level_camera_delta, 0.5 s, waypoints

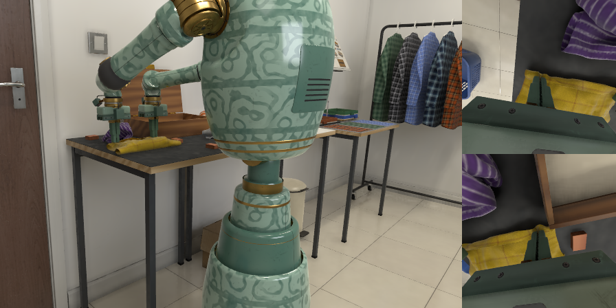R -305 257 1449, 3 100 -3, 66 1 75, 2. L -420 257 1314, 3 100 -3, 67 0 74, 2. Base. Camera 1094, 1 22 98, 100 -4 0

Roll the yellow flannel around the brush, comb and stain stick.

R502510498500500500501 L502510498500500500501 B500500500
